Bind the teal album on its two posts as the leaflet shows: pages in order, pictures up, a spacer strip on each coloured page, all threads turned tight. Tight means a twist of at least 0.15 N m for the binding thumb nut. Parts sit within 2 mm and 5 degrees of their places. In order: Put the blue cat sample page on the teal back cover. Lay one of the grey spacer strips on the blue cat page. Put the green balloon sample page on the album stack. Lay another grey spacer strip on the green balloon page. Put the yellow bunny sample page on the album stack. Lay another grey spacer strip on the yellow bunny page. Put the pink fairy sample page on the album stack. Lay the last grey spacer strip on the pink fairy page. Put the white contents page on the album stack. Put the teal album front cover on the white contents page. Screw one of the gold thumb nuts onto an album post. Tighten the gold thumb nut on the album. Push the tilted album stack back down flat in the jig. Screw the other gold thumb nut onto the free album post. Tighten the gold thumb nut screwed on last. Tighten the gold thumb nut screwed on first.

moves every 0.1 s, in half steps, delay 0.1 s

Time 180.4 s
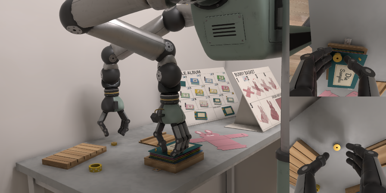C508 R463578569500600500592500538044t500468645i523530647m500530646r477530646e529469564 L517576497500600500417500555031t500525645i523477646m500477647r477477646e455473474

L501500499500386500500e501496501
L501498499500388500500e500488503
L503498500501388501500
L504498499501388501500e497504497
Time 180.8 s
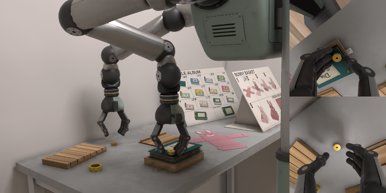C508 R463578569500600500592500538044t500468645i523530647m500530646r477530646e529469564 L517576497500600500407500463031t500525645i523477646m500477647r477477646e455476473

L500498497500388500500e499488501
L501498499501386499500
L501500499501386499500e496514487
L501500499500388500500
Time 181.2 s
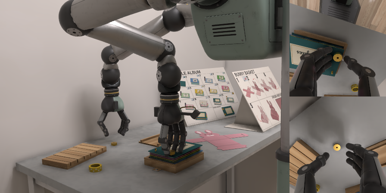C508 R463578569500600500592500538044t500468645i523530647m500530646r477530646e529469564 L517576497500600500458500409031t500525645i523477646m500477647r477477646e455475473

L501498499501396501500e500494503
L501498499501434501500e503482509
hold
hold
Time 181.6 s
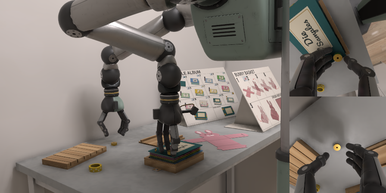C508 R463578569500600500592500538044t500468645i523530647m500530646r477530646e529469564 L517576497500600500528500404031t500525645i523477646m500477647r477477646e455475474

L501500499500500500500
Lt500499500i500501500m500502499r500501500
L503498500500504500500t500495500i500505500m500506499r500504500
L504498499500510500500m500505500
Lm500504500r500504500
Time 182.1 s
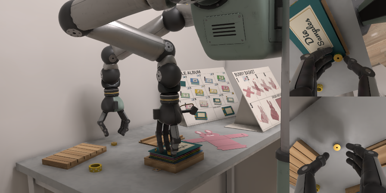C508 R463578569500600500592500538044t500468645i523530647m500530646r477530646e529469564 L517576497500600500527500404028t500524645i523478646m500479646r477478646e455475474

L503500500500510500500t500499500i500503500m500503500r500504500
L501500499500548500500t500495498i500502499r500501499e501488504
L500500497500590500500t500484494i500507498m500508497r500506498
L501498499500608500500t500475488i500511495m500512495r500510496
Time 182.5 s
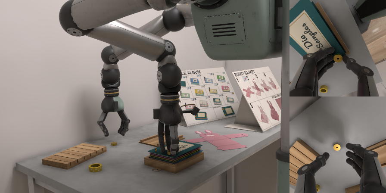C508 R463578569500600500592500538044t500468645i523530647m500530646r477530646e529469564 L517576497500600500509500400022t500521645i523482646m500482647r477482646e455474474

L501498499499612501500t500476489i500511496m500514495r500511497e504474513
L500498500499612501500t500480491i500508498m500518494
L501498501500612500500t500486494i500503500
L501500501499612499500t500491497i500500501m500517495r500500501e507474510
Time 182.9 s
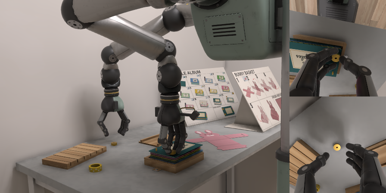C508 R463578569500600500592500538044t500468645i523530647m500530646r477530646e529469564 L517576497500600500432500427016t500512642i523493642m500478647r477492643e456469477

L503500500497612500500t500496500i500498502m500516496r500497502
L503500500499612501500t500499501i500496502m500514496r500495502
L503502497500612500500t500501501i500495502m500512497r500494502
L502502496500612500500t500502501i500495502m500511497r500495502e508476512
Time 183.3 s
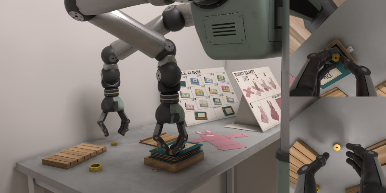C508 R463578569500600500592500538044t500468645i523530647m500530646r477530646e529469564 L517576498500600500401500514017t500513643i523492644m500478648r477490644e459462480

L500502494499612501500t500502501i500495501m500509497r500496501
L499502496499614501500t500502501i500496501r500497501
L500502497497614500500t500502501m500507498r500497501e511478512
L500502497497612500500i500498501
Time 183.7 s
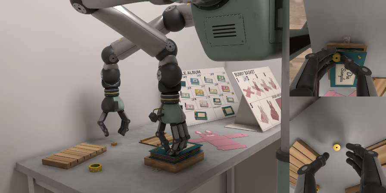C508 R463578569500600500592500538044t500468645i523530647m500530646r477530646e529469564 L517576498500600500446500584019t500517644i523487646m500480647r477485646e462457484

L500500497500612500500e516474515
L501500499500614500500e503492503
L501500499499612501500
L501500499500612500500e500494500
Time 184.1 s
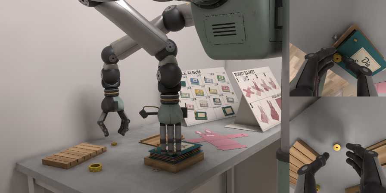C508 R463578569500600500592500538044t500468645i523530647m500530646r477530646e529469564 L517576497500600500528500596020t500519645i523485646m500481647r477484646e464454486

L501500499500612500500e495506494
L501500499500612500500m500504499
L501500499499612501500e499502499
L503498497499612501500e497508497
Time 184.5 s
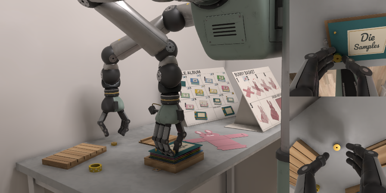C508 R463578569500600500592500538044t500468645i523530647m500530646r477530646e529469564 L517576497500600500591500542020t500520645i523485646m500482647r477484646e464454486

L503500497499614499500
L500500497499614499500e496502496
L500500497500612500500
L500500497500612500500
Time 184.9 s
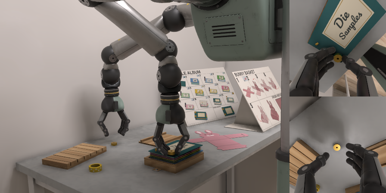C508 R463578569500600500592500538044t500468645i523530647m500530646r477530646e529469565 L517577497500600500595500469020t500520645i523485646m500482647r477484646e464454486

L500498497499604501500
L500498497500566500500
L500500497500522500500
hold
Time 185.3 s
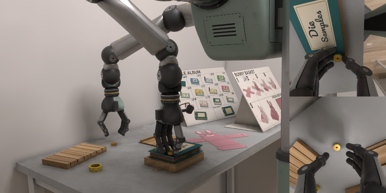C508 R463578569500600500592500538044t500468645i523530647m500530646r477530646e529469564 L517577497500600500552500415020t500520645i523485646m500482647r477484646e466451488

hold
L499498499500494500500t500498499m500503499
L499498499500490500500t500499500m500501500
Lt500501500m500499500
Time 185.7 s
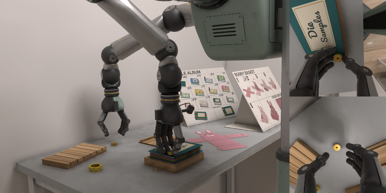C508 R463578569500600500592500538044t500468645i523530647m500530646r477530646e529469564 L517577497500600500552500415020t500520645i523485646m500482647r477484646e466451488

L501500499500490500500i500499500r500499500
L501500499501456501500t500501500i500498500m500499500r500498500
L500500500501418501500t500501500m500498500
L501498499501396499500t500503500i500496500m500496500r500496500
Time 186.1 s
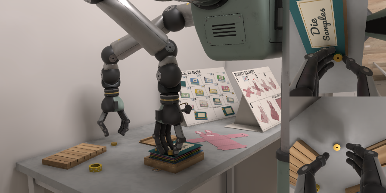C508 R463578569500600500592500538044t500468645i523530647m500530646r477530646e529469564 L517577497500600500572500431023t500521646i523484646m500481647r477483646e465453486

L503498500501392499500t500505500i500494500m500496500r500495500
L503500500500388500500t500505499i500494500
L503500500501388501500t500502499r500497500
L501500499501388501500t500500499
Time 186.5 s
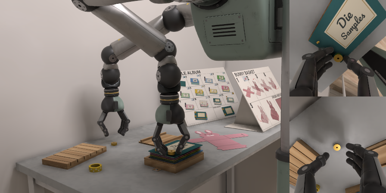C508 R463578569500600500592500538044t500468645i523530647m500530646r477530646e529469564 L517577497501600500600499507031t500526645i523479646m500477647r477478646e460459483

L503498497500388500500m500500499e488518487
L501498499500386500500t500499500
L501500499501386501500
L501500499501388501500
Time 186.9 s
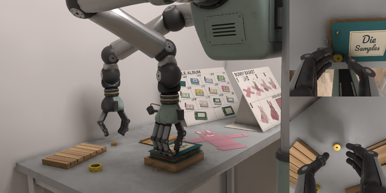C508 R463578569500600500592500538044t500468645i523530647m500530646r477530646e529469564 L517576497500600500567500574031t500525645i523477646m500477647r477477647e459463480

L503498500500388500500
L503498500500388500500e491518487
L503500497501388501500
L501500499501388501500
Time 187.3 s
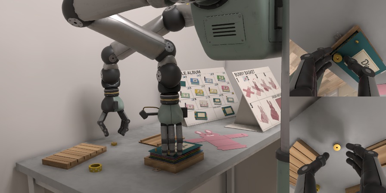C508 R463578569500600500592500538044t500468645i523530647m500530646r477530646e529469564 L517577497500600500489500599030t500525645i523477646m500477646r477477647e457468477

L501500499500388500500
L501498499500388500500e492518486
L503498497501388501500
L503498500501386501500
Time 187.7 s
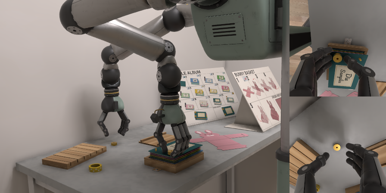C508 R463578569500600500592500538044t500468645i523530647m500530646r477530646e529469564 L517577497500600500412500547030t500525645i523477646m500477646r477477647e455475474

L503500500501388499500e500498497
L501500499500388500500e500488503
L501498499500388500500
L504498499501388501500e496506496
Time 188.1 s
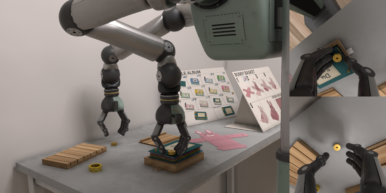C508 R463578569500600500592500538044t500468645i523530647m500530646r477530646e529469564 L517577497500600500404500474030t500525645i523477646m500477646r477477647e455474474

L501498499501388501500e501492504
L501498499500388500500e499496499
L501500499500386500500
L501500499501388501500
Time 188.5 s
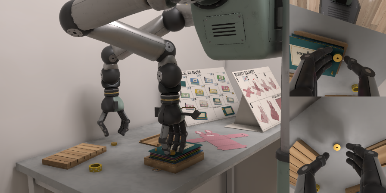C508 R463578569500600500592500538044t500468645i523530647m500530646r477530646e529469564 L517576497500600500467500405030t500525645i523477646m500477646r477477647e455476473

L501498499503396500500e500494500
L501498499501436499500e501476507
L501498499500476500500
hold
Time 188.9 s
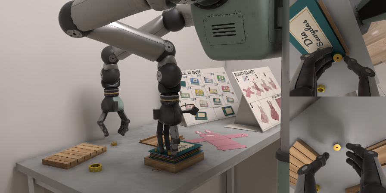C508 R463578569500600500592500538044t500468645i523530647m500530646r477530646e529469564 L517577497500600500527500404030t500525645i523477646m500477646r477477647e455475474

hold
L503500500506506500500t500499500i500501500m500501500r500502500
L504500499511510503500t500495500i500505500m500504500r500505500
hold
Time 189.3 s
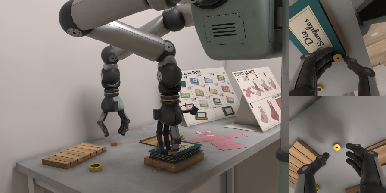C508 R463578569500600500592500538044t500468645i523530647m500530646r477530646e529469564 L517577497500600503525503403030t500525645i523477646m500477646r477478646e455475473

L501498499503510500500t500495500i500505500m500504500r500505500
L501498499500546500500t500499500i500499500m500499500r500500499
L499498499500584500500t500493497i500502499m500503499r500502499
L499500499500600500500t500484494i500507498m500507498r500506498e495480494
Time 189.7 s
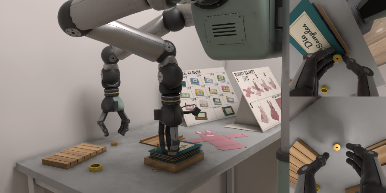C508 R463578569500600500592500538044t500468645i523530647m500530646r477530646e529469564 L517577497500600505500505400024t500522645i523481647m500480646r477482646e454474472

L500500497500596500500t500475489i500513496m500514496r500513496
L503498500500562500500t500476488i500513495m500515495r500513495
Lt500480491i500509497m500518494r500509497
Lt500487494i500503499m500517495r500503500
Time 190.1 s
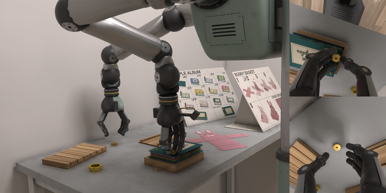C508 R463578569500600500592500538044t500468645i523530647m500530646r477530646e529469564 L517577497503600505448506415017t500513642i523492643m500478647r477492643e453471472

Lt500494498i500498502m500515496r500498502
L501500499500508500500m500520494
L499500499501546499500t500485493i500502499m500524491r500502499e492488491
L494500497503586497500t500483491i500504498m500524491r500504498
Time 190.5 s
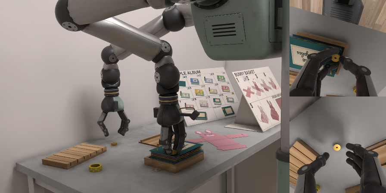C508 R463578569500600500592500538044t500468645i523530647m500530646r477530646e529469564 L517577497503600505445506417018t500512642i523494643m500477647r477494643e453471472

L494500497503606494500t500481491i500506498m500526491r500506498e485478481
L496502498502610493500t500482492r500504499
L497502503502610493500t500483492m500527490e501474504
L498502504500610492500m500530489
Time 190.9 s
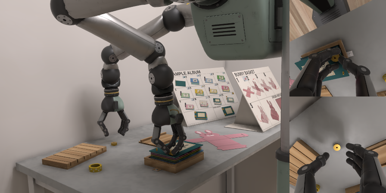C508 R463578569500600500592500538044t500468645i523530647m500530646r477530646e529469564 L516577497511599501402511485016t500510642i523499641m500476648r477499641e452465470

L501500504499610496500i500501500r500501500
L503500506499610499500e532470549
L505500506499610501500
L507500504499610501500t500484493i500501500m500531488r500501500
